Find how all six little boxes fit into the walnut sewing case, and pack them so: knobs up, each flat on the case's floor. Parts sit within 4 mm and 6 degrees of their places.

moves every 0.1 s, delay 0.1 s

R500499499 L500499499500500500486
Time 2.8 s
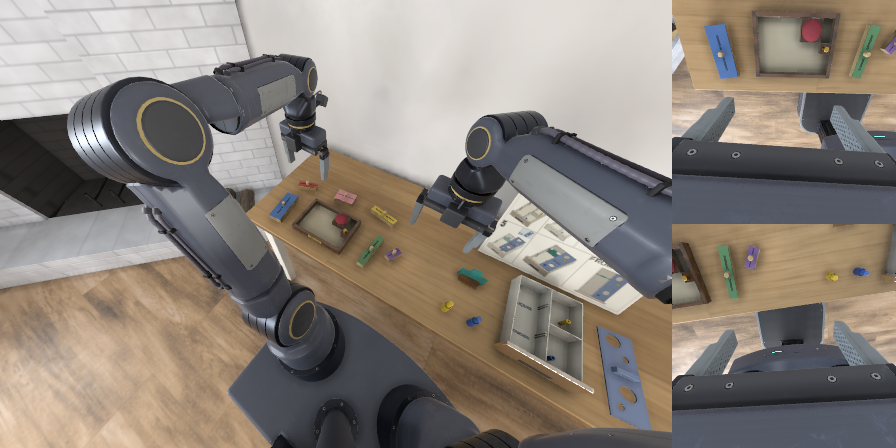C554 R555603316500600500580500440110e569532240 L479606373500600500580500440110e451533301

R503499495 L503502503
R508500490 L508508509500500500473
R515500485 L515516517500499500500
R518499481 L522524525500497500474
R521499477 L526530531501497500500
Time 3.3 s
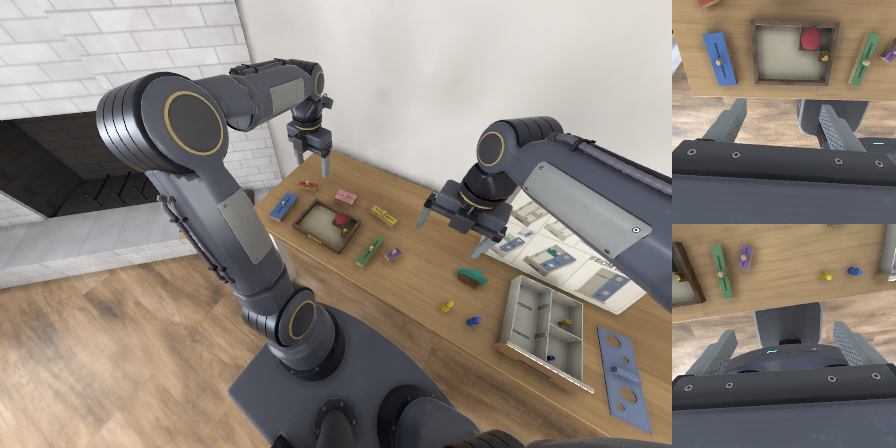C554 R559603312500600500580500440110e570531237 L484611378500600500581500441076e454534306

R524499474 L526532532501497500486
R526499472 L525533532500497500500
R524500474 L525533530500496500486
R521500477 L524535529501496500500
R519499480 L524538529501496500487
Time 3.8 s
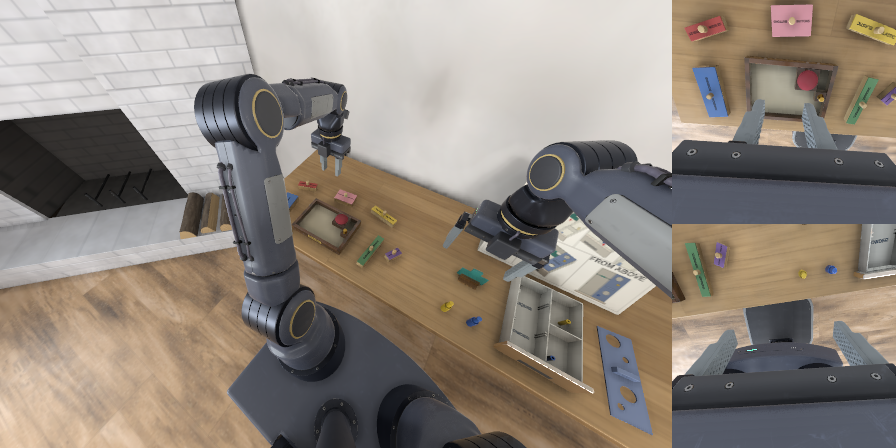C554 R571603299500600500580500440110e574530223 L497628395500600499584500446042e466541326

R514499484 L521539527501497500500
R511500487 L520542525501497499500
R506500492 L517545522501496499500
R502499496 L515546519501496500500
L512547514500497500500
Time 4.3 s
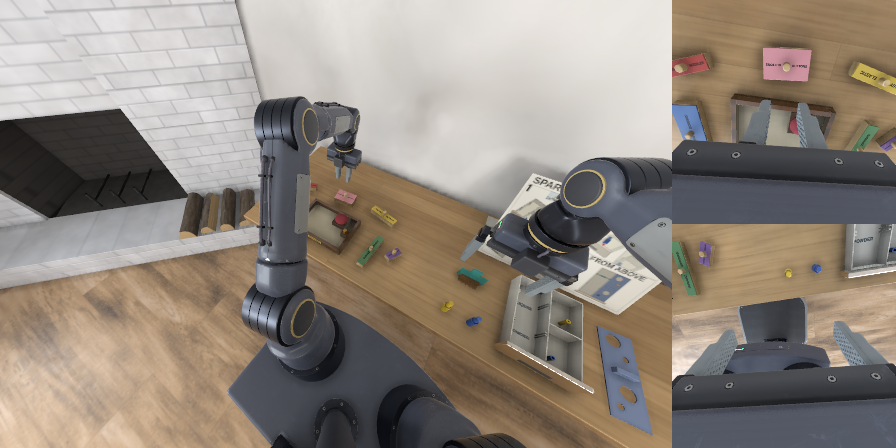C554 R577603293500600500580500440110e575531216 L508652409500600500588500453030e480559345

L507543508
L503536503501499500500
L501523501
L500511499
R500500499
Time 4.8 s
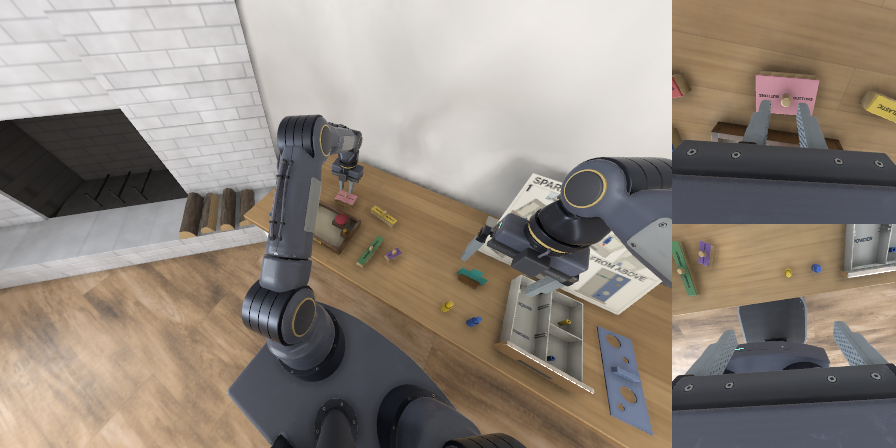C554 R576603293500600500580500440110e575531216 L510668411500600500589500454030e483568350

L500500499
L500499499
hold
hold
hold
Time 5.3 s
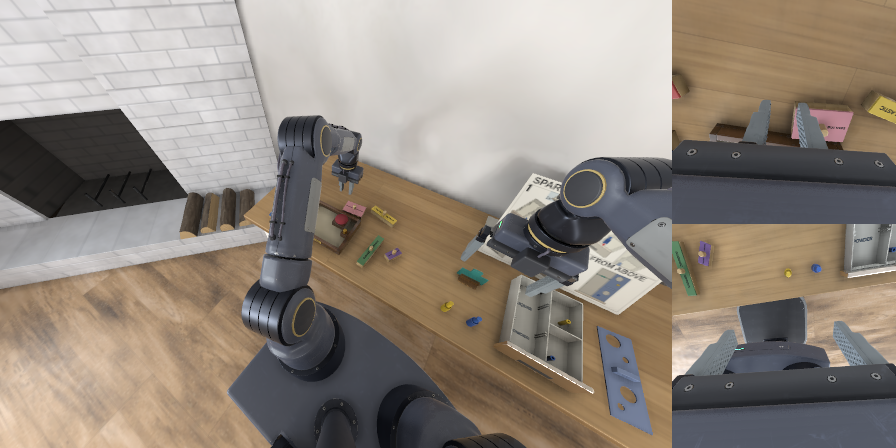C554 R577603293500600500580500440110e575531216 L510669411500600500589500454030e483568350

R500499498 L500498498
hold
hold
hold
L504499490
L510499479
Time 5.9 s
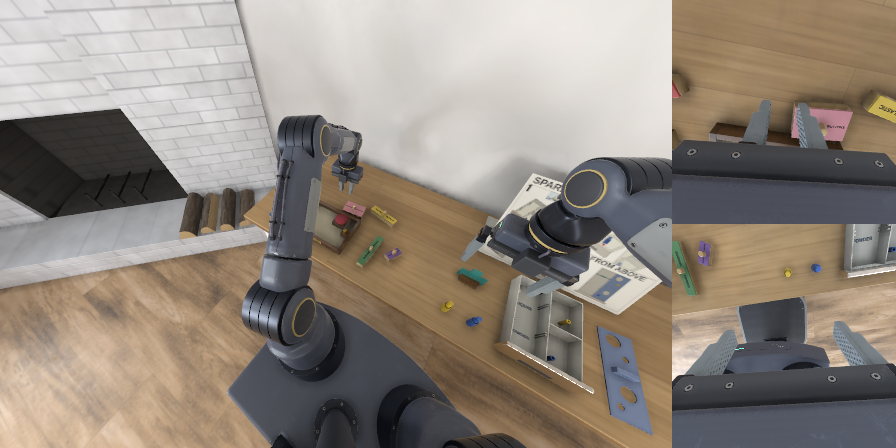C554 R577603293500600500580500440110e575531216 L510669410500600500589500454030e483567350

R500499498 L517498468
L519499463
L516507469
L509514480
L504517491
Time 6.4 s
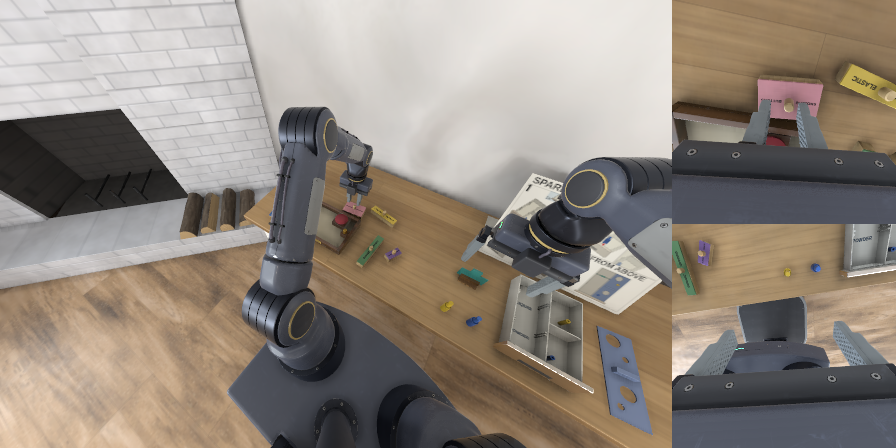C554 R577603293500600500580500440110e575531216 L518671396500600500589501454030e487561345

L501516496
L499509499
hold
L500499499
L500499499500500499471
hold
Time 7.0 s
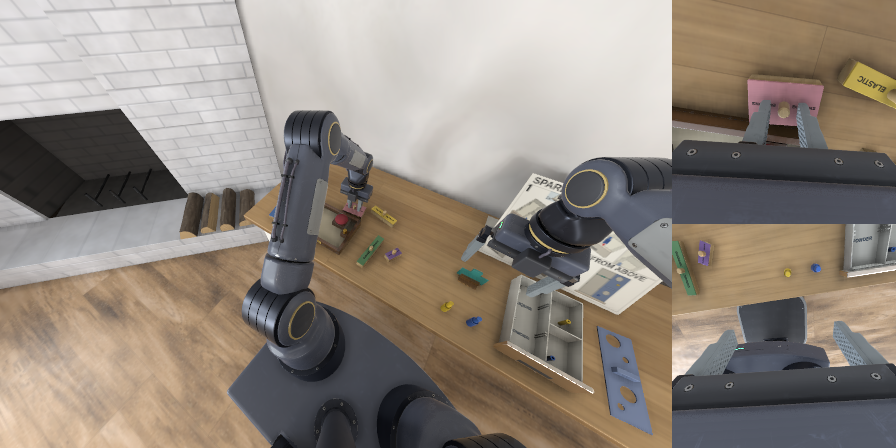C554 R577603293500600500580500440110e575531216 L518676395500600500589500454030e488563346

L500499500
hold
hold
hold
hold
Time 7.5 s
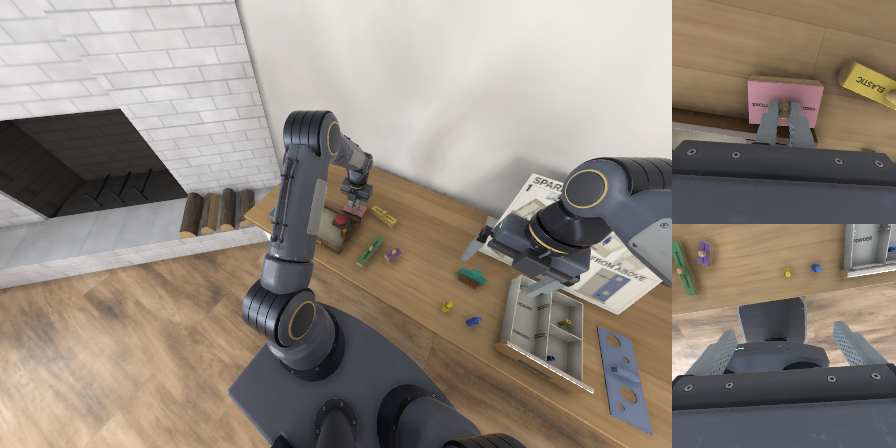C554 R577603293500600500580500440110e575531216 L518676395500600500589500454012e487563346

hold
L499488499
L498476499
L494459498500502500500
L488452496500503500500
L479458495500503500500
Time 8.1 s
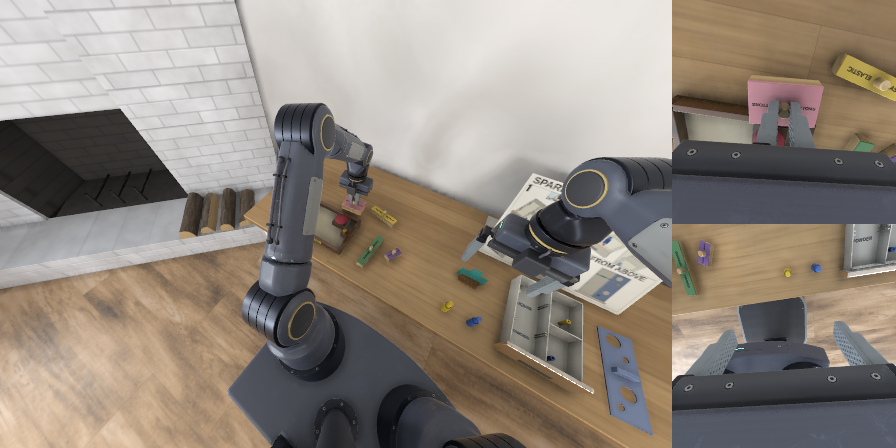C554 R577603293500600500580500440110e575531216 L516662394501600500588500452012e483555341

L470472493500503500500
L458492491499503501500
L451505490500504501500
L452518490500503500500
L462524491500503500500
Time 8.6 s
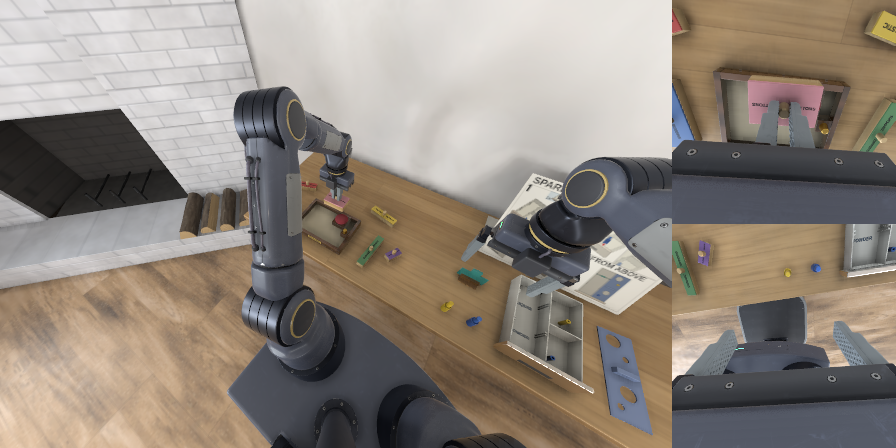C554 R577603293500600500580500440110e575531216 L495658391500600500585500447012e471549336

L476524493
L490517497
L498509499
hold
hold
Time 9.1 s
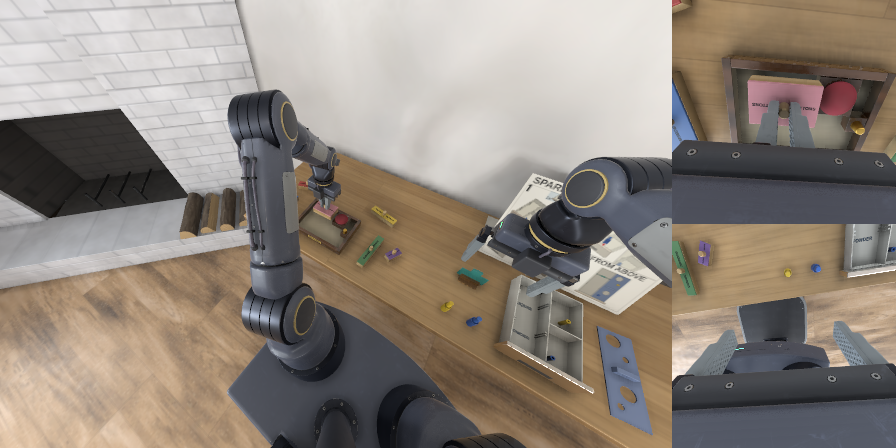C554 R577603293500600500580500440110e575531216 L489667389500600500584500446012e469552338

hold
L500500499
L500502499
L500507499
L501510499
L502512499
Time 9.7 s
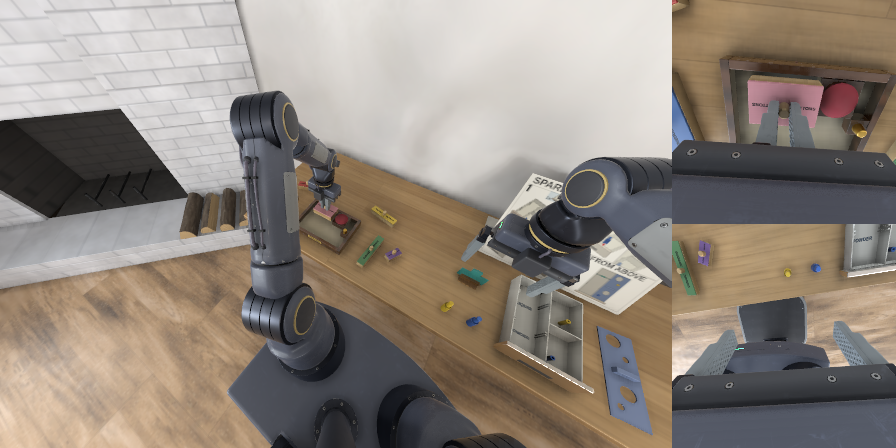C554 R577603293500600500580500440110e575531216 L489669389500600500584500446012e470553340

L503511500
L502508500
L501505499
hold
L500500499
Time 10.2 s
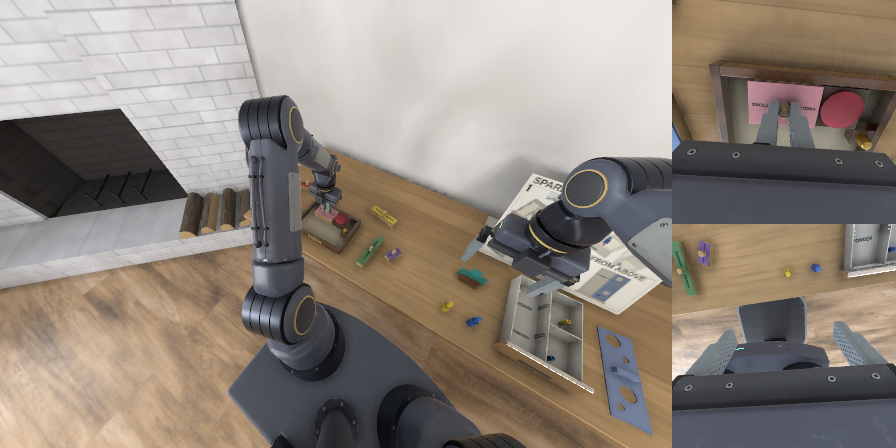C554 R577603293500600500580500440110e575531216 L490674389500600500584500446012e471555342

hold
hold
L500499499500500499518
hold
hold
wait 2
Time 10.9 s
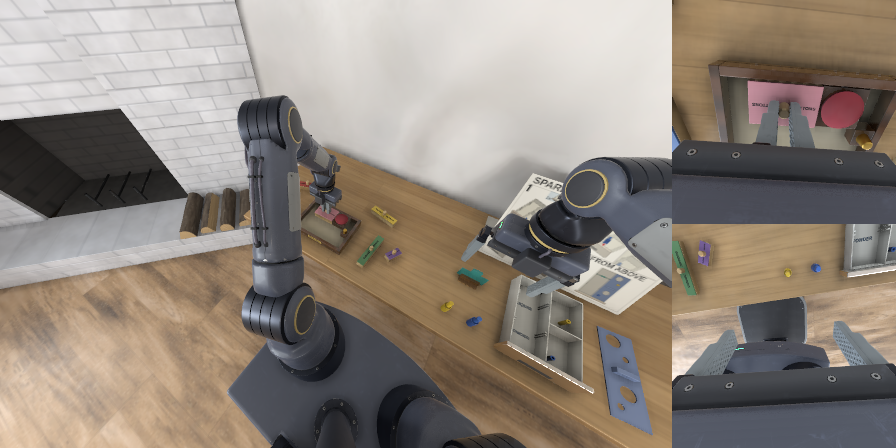C554 R577603293500600500580500440110e575531216 L490674389501600500584499446016e470555342

hold
hold
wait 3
L500488499
L502477497500498500500
L509472492501494500500
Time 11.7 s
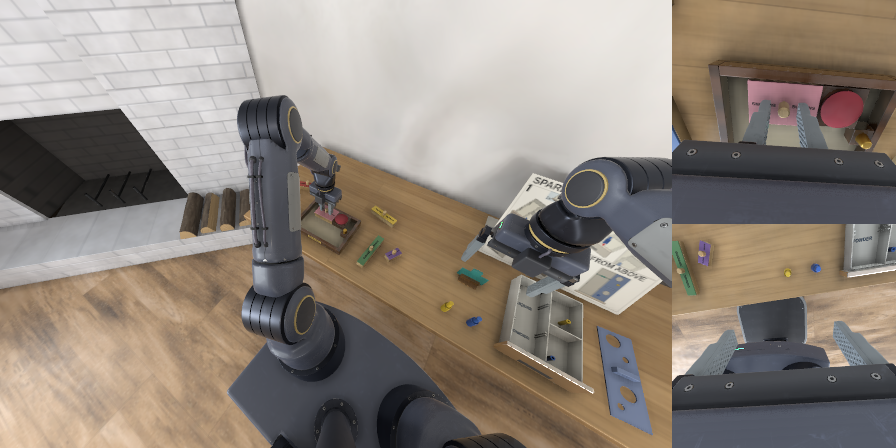C554 R577603293500600500580500440110e575531216 L490671389501600500584499446030e470553339

L518476486500489500500
L530484478500484500500
L538493470500480501500
L545499465500477501500
L545500465500477500500
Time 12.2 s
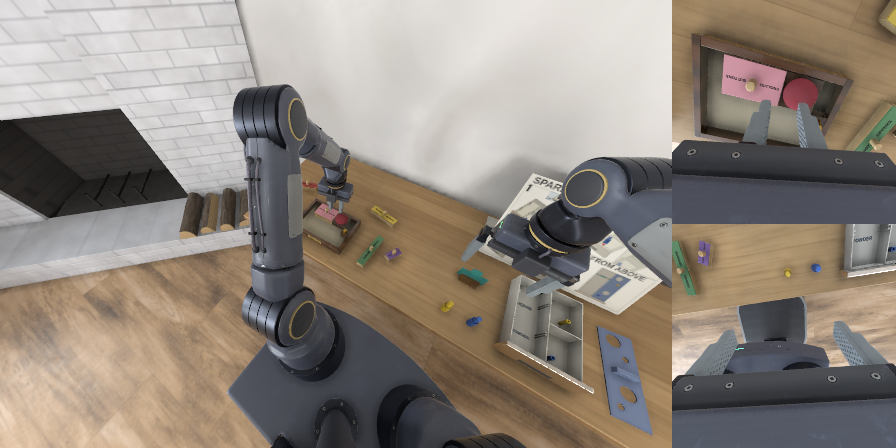C554 R577603293500600500580500440110e575531216 L503663379500600500595500469030e478546332

L546499464500476500500
L545499464500476500500
L546499465500477500500
L547500464500476499500
L545500465499476499500
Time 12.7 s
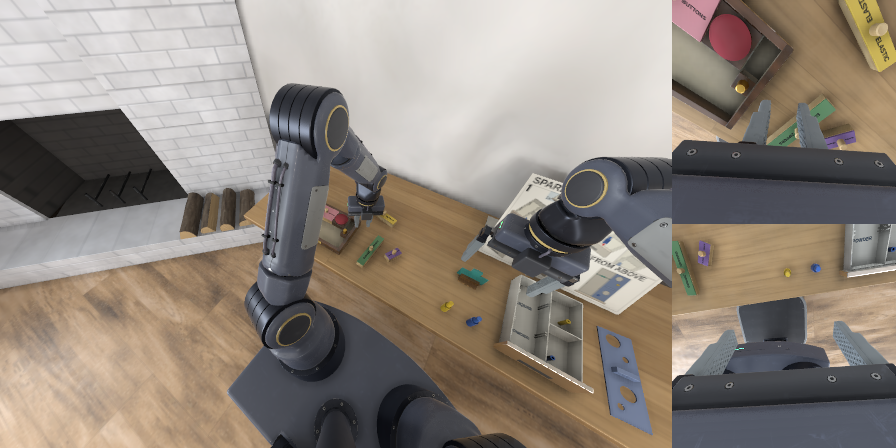C554 R577603293500600500580500440110e575531216 L527663361500600500599500510030e495544323

L545501465499477500500
L542505468500480500500
L536510471500484500500
L525513480500490499500
L513513490500496499500
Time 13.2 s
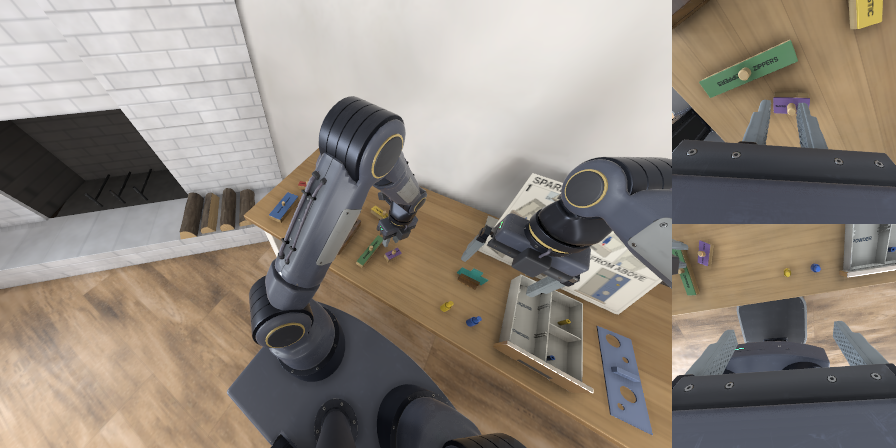C554 R577603293500600500580500440110e575531216 L548666345499600500590501544030e511546314

L504508496
L501502498
L499500499500500500500
hold
L499500500
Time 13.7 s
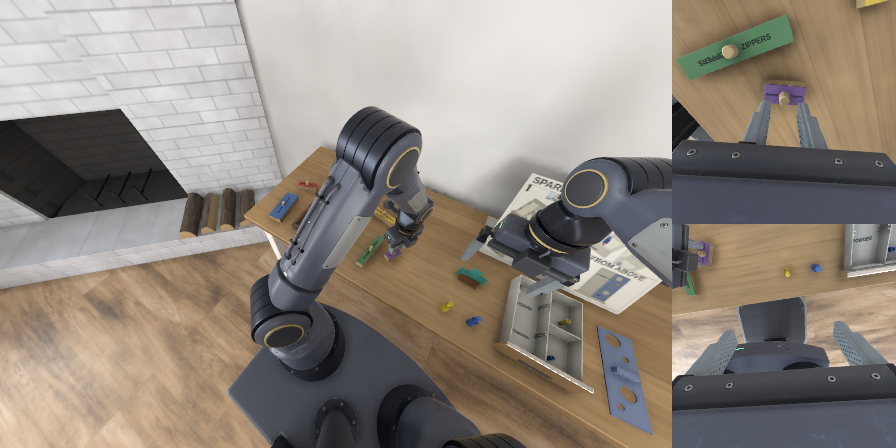C554 R577603293500600500580500440110e575531216 L550669343500600500589500546030e513547314

L500503500
L500508500
L499514500
L499515500
L499513500
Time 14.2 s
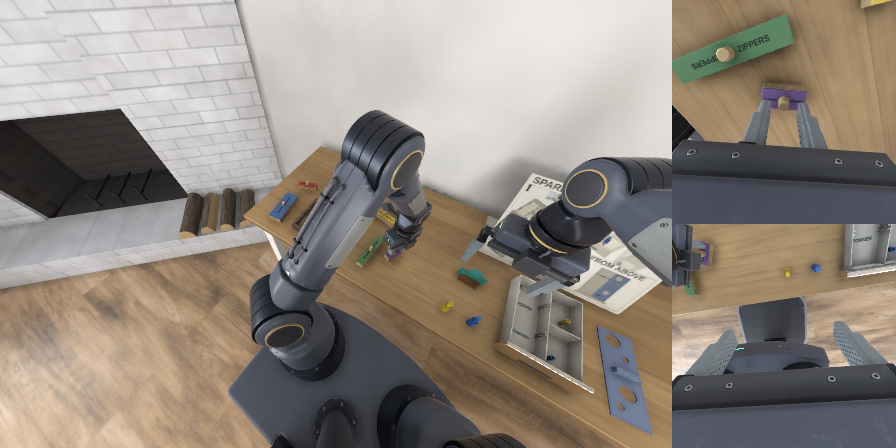C554 R577603293500600500580500440110e575531216 L550674343500600500589500546030e516550316

L500508500
hold
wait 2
L499499499500500500471
hold
hold
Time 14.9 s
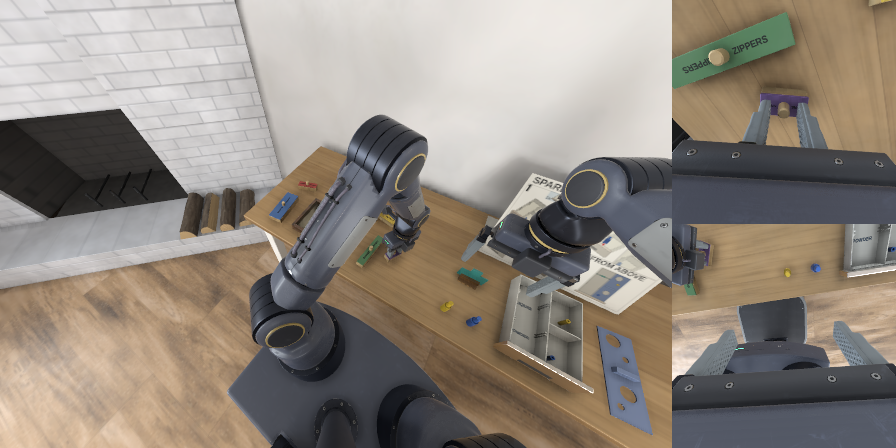C554 R577603293500600500580500440110e575531216 L550676343500600500589500546030e517552317

hold
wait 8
L499500500
hold
hold
L498489501500499500500
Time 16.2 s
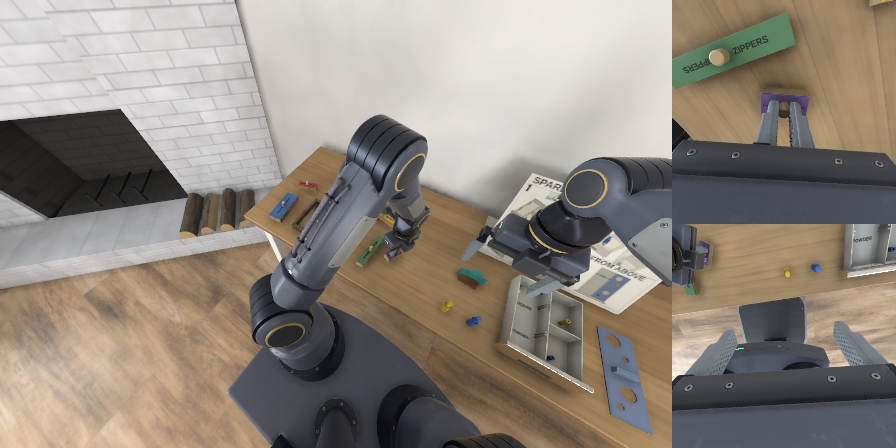C554 R577603293500600500580500440110e575531216 L550676344500600500589500546011e517552317

L496476503500498500500
L488464509500493500500
L477460517500488500500
L466469527500484500500
L459484532500484500500
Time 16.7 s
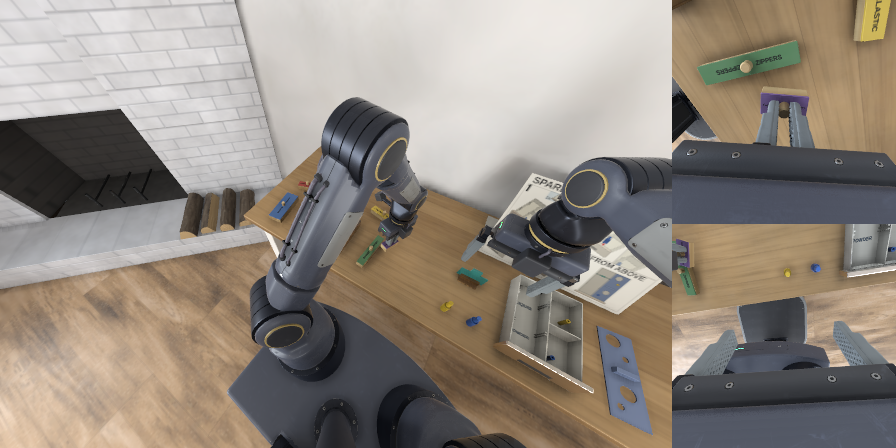C554 R577603293500600500580500440110e575531216 L542661351500600500581500559011e505543315

L455495536500484500500
L454498537500484500500
L455499536500484500500
L458500533500485500500
L467507526501488500500
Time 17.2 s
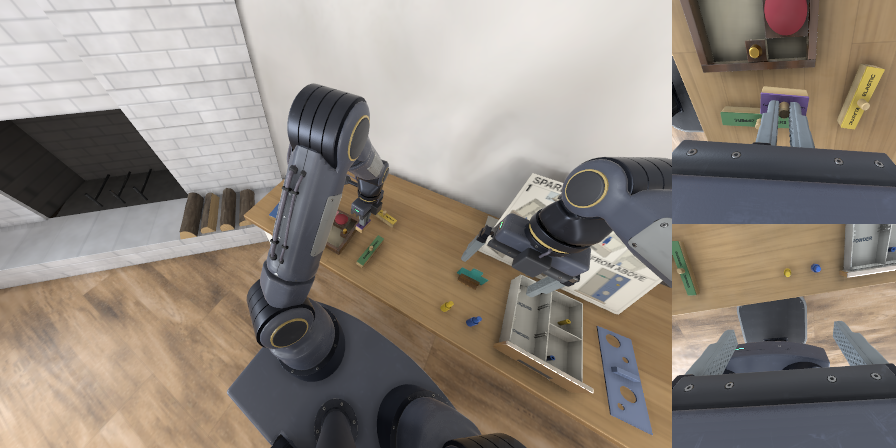C554 R577603293500600500580500440110e575531216 L521659367500600499563500577011e496543321

L477514518501492501500
L487518509500495501500
L495516503
L499509500
L500503499
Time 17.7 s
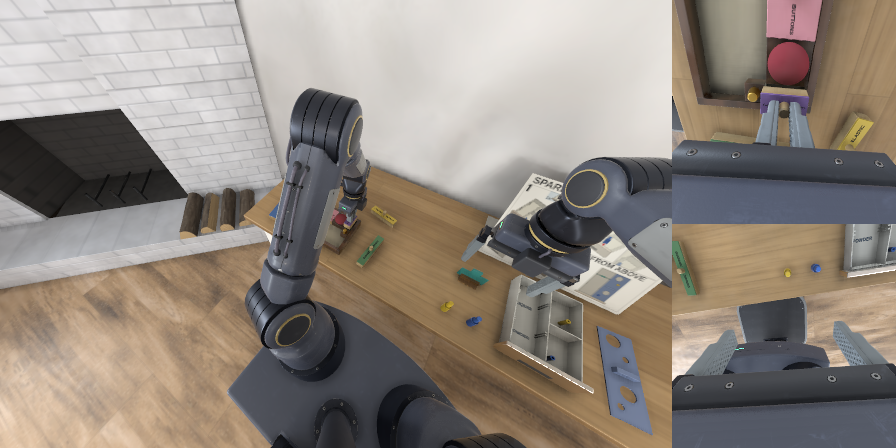C554 R577603293500600500580500440110e575531216 L513667374500600499555501584011e496547328

hold
hold
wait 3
L501501500501500499500
L501503500
L500504500
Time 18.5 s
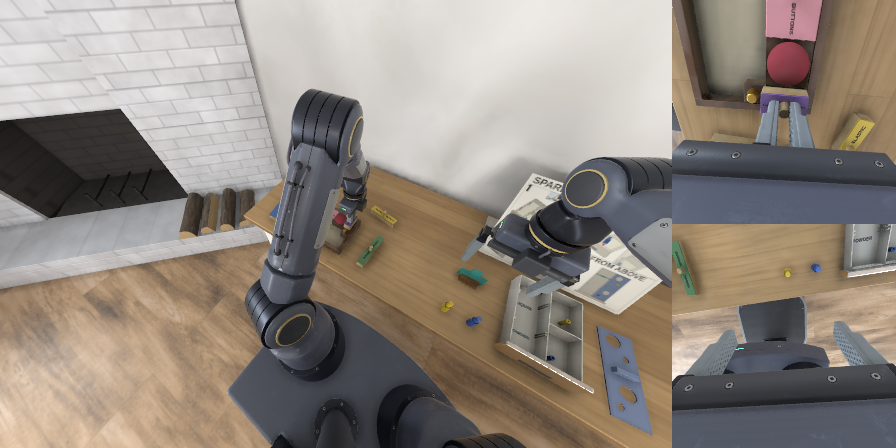C554 R577603293500600500580500440110e575531216 L513668374501600500555500584011e496548329

L500505499
L500505499
L499505499
L499505500
L500506499
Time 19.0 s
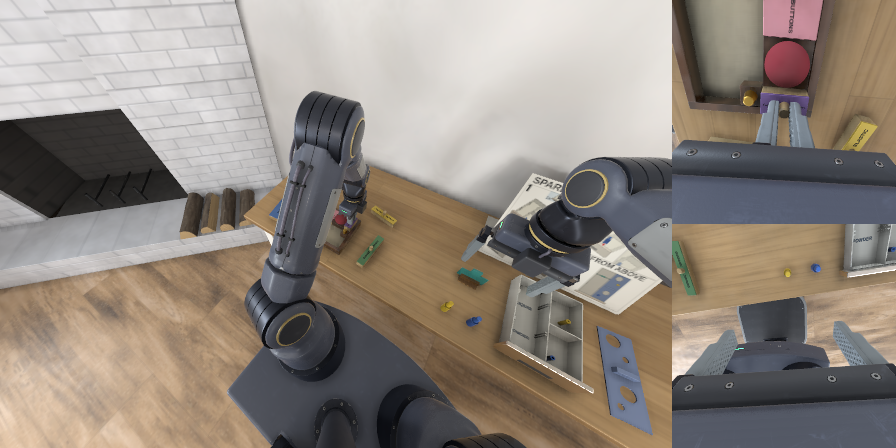C554 R577603293500600500580500440110e575531216 L513670374501600500555500584011e496549330

L500505499
L500505499
L500505499
L500504499
hold
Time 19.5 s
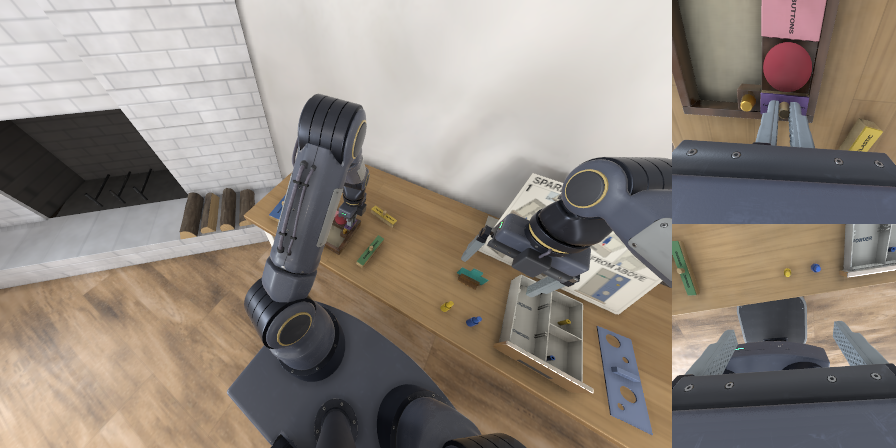C554 R577603293500600500580500440110e575531216 L514674374501600500555500584011e498551332

L499500500
hold
hold
hold
L500499499500500500518
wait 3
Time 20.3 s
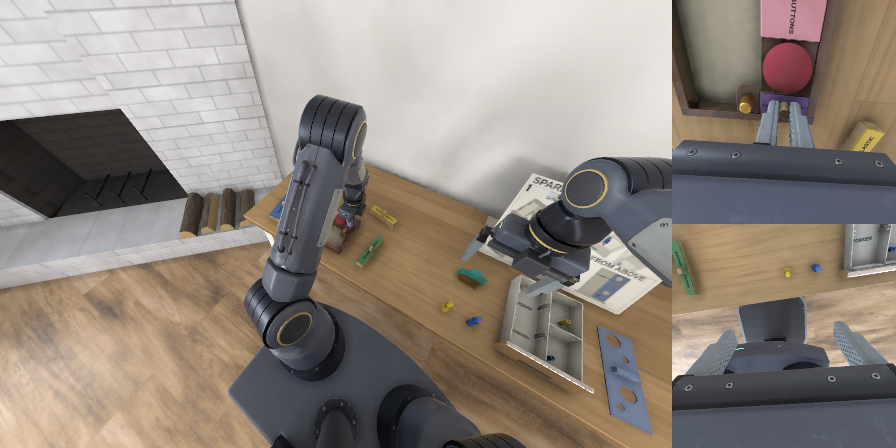C554 R577603293500600500580500440110e575531216 L514674374501600500555500584011e498551332

hold
hold
hold
hold
L500489498
L502480496500501500500
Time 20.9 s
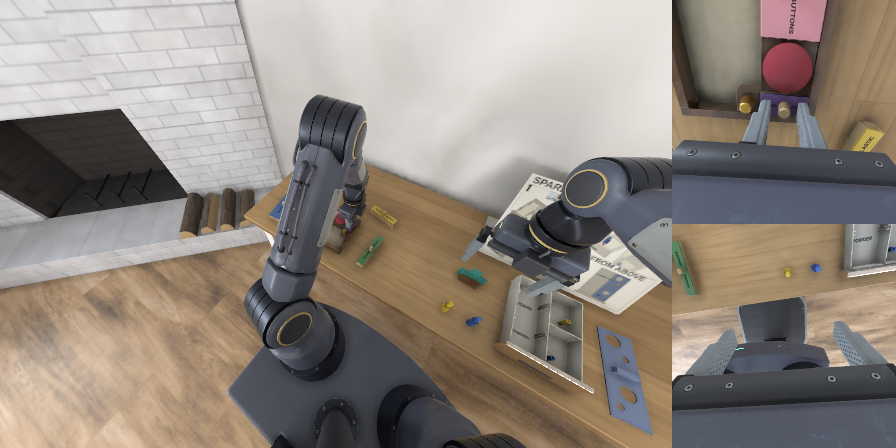C554 R577603293500600500580500440110e575531216 L513673374501600500555500584029e497550331

L508480487500502500500e495487486
L514486477500503500500
L522492465500504500500
L528497456500505501500
L529500455500505501500
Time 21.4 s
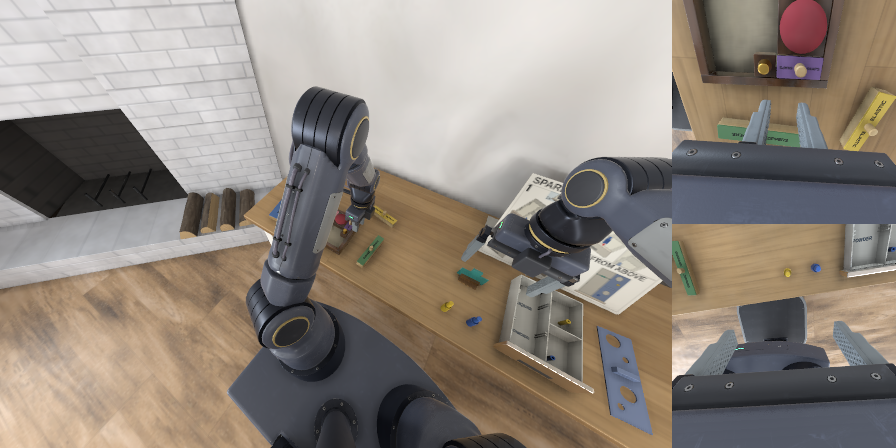C554 R577603293500600500580500440110e575531216 L522666361500600500559500580029e499544321

L526502458500504500500
L518504470500502500500
L510507482500501500500
L504505493
hold
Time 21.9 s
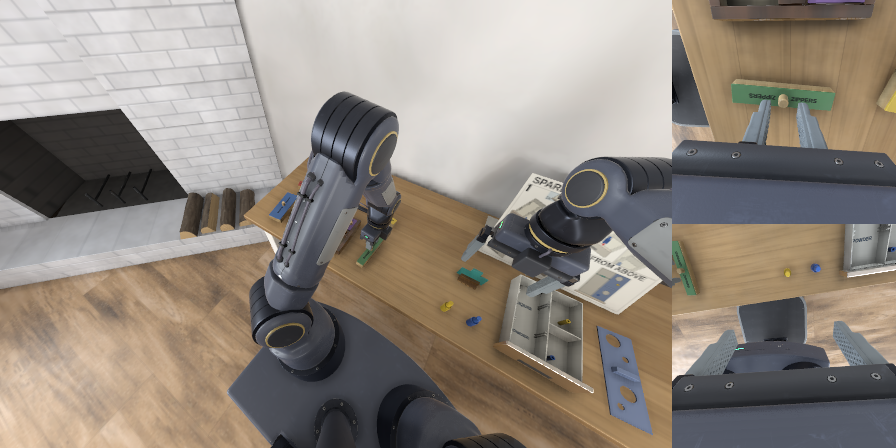C554 R577603293500600500580500440110e575531216 L530669348500600500563500578029e505543315

hold
hold
L499504500
L499509500
L500514499
L500515499
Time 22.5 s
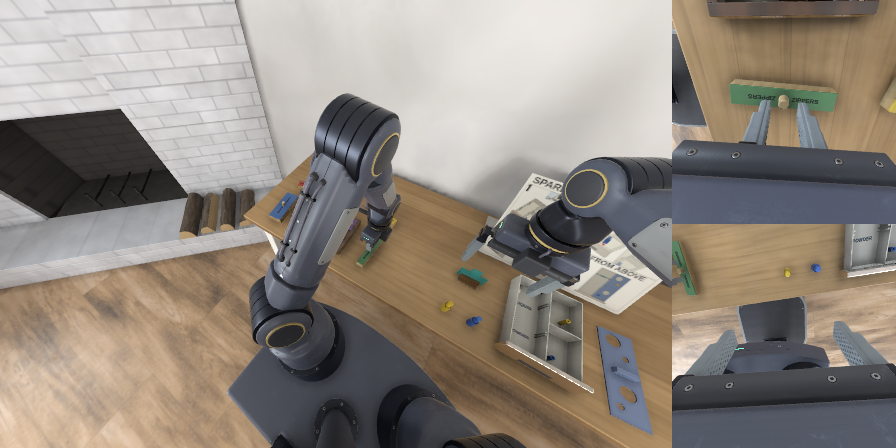C554 R577603293500600500580500440110e575531216 L530671348500600500563500578029e507545317

L500512500
L499507500
L499503499
L499501499
hold
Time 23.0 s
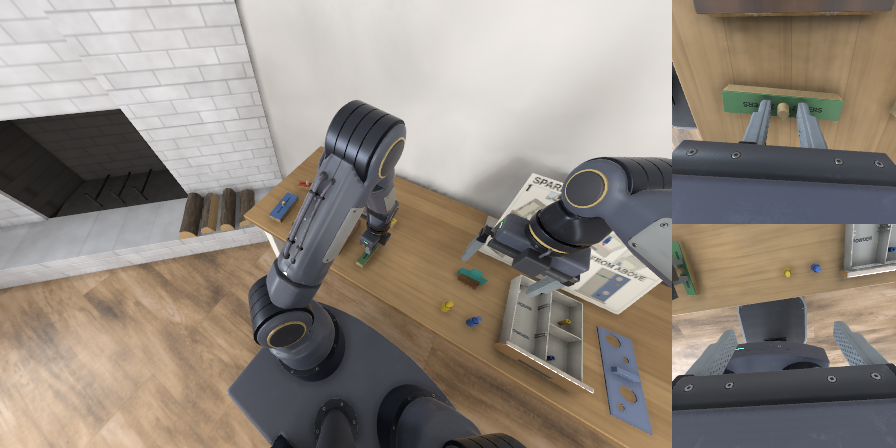C554 R577603293500600500580500440110e575531216 L530676348500600500563500578029e509548319

L500499500500500500471
hold
hold
L499500499
hold
hold
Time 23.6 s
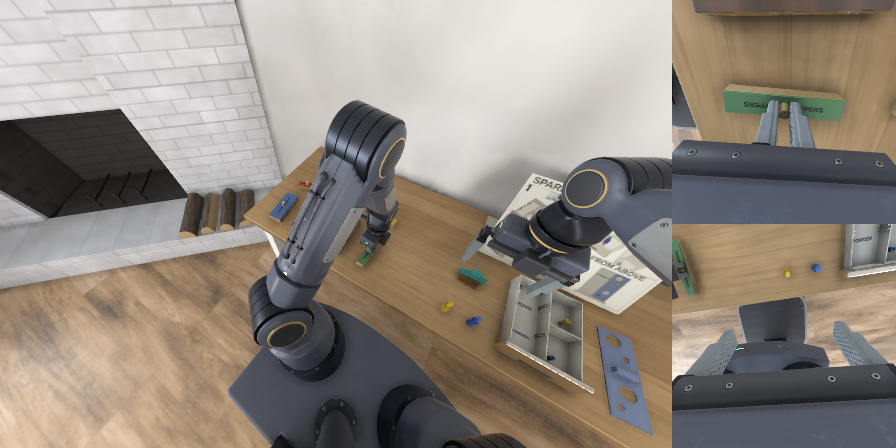C554 R577603293500600500580500440110e575531216 L531676348500600500563500578011e509548319

hold
hold
L497489501
L492478504
L481470513500499499500
L468469521500498500500
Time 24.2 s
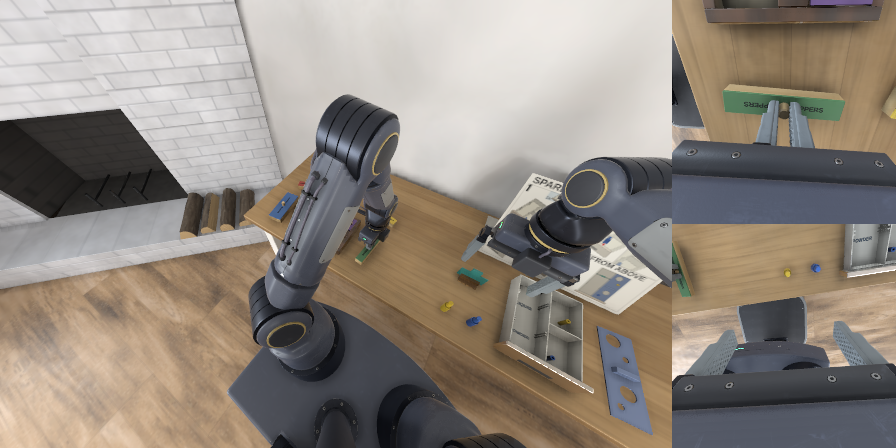C554 R577603293500600500580500440110e575531216 L527669350500600500562500578011e503543317

L457473529500498500500
L453480532500497501500
L451487533500497501500
L452492532500497500500
L451496533
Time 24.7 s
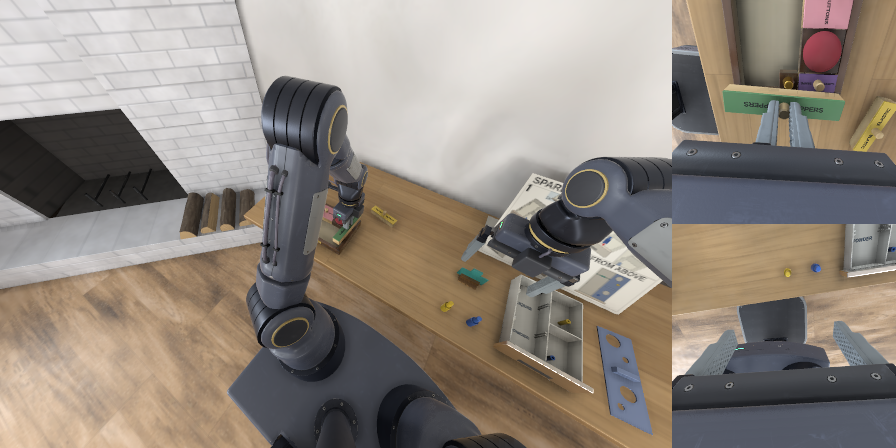C554 R577603293500600500580500440110e575531216 L507660364500600500559500581011e489540319

L451498533500498500500
L451499533501497501500
L452501532501497501500
L454507530
L461513526500498500500
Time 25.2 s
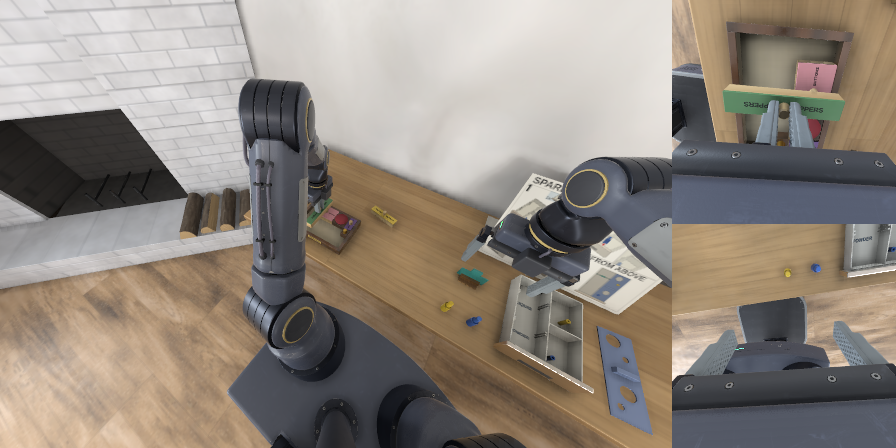C554 R577603293500600500580500440110e575531216 L480661383500600500555500583011e477544330

L474515517
L488514508
L497509502
hold
hold
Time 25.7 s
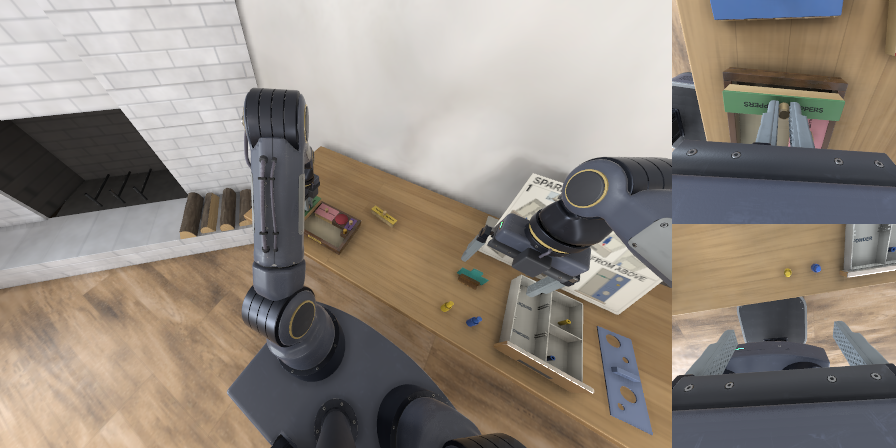C554 R577603293500600500580500440110e575531216 L472667388500600500554500584011e475549336

hold
hold
hold
L501498498
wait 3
L500500499
L500501500
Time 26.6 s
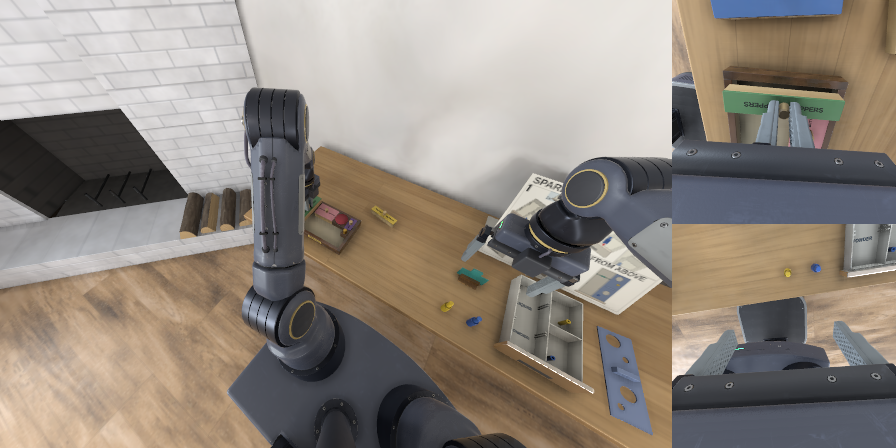C554 R577603293500600500580500440110e575531216 L473666388500600500554500584011e475549336

L500503500
L500504499
L500505499
L500505499
L500505499
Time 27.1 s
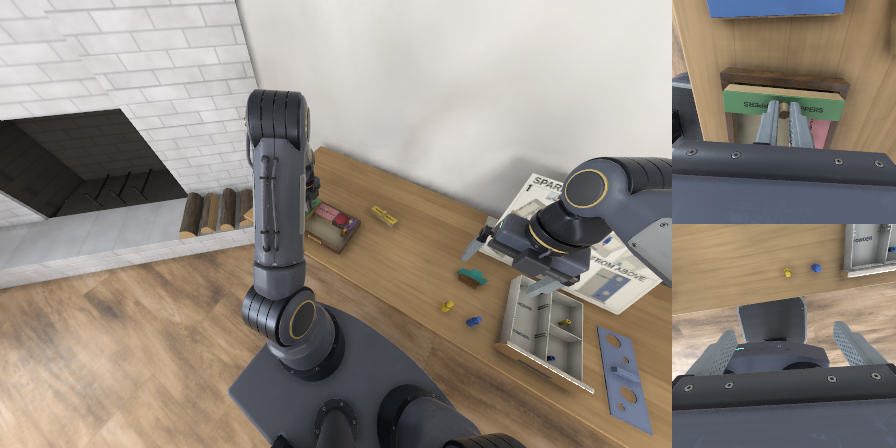C554 R577603293500600500580500440110e575531216 L473669388500600500554500584011e476551337

L500504499
L499505499
L499505500
L500505499
L500505499
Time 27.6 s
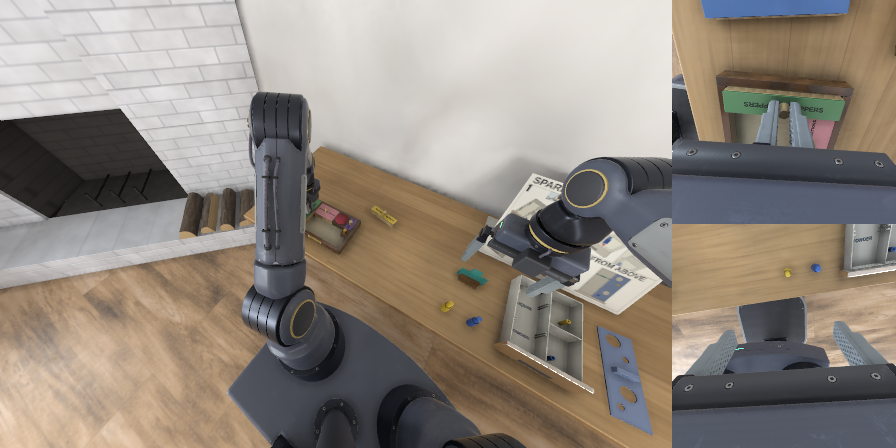C554 R577603293500600500580500440110e575531216 L473672388500600500554500584011e476552339

L500504499
L500503500
hold
L500500499
hold
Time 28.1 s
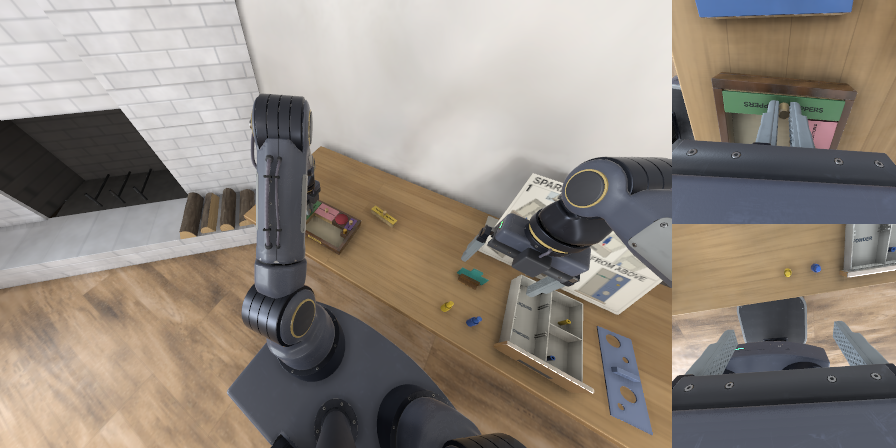C554 R577603293500600500580500440110e575531216 L473674388500600500554500584011e476553340

hold
L500499499500500500518
hold
hold
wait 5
L499489499
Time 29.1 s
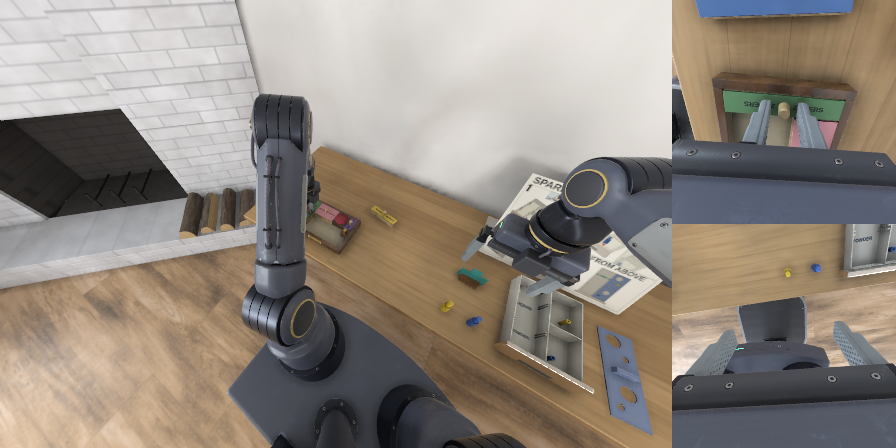C554 R577603293500600500580500440110e575531216 L473674388500600500554500584029e476553340

L497481500
L489479504501498500500
L478485508500496500500
L464492514500495500500
L455497518500495500500
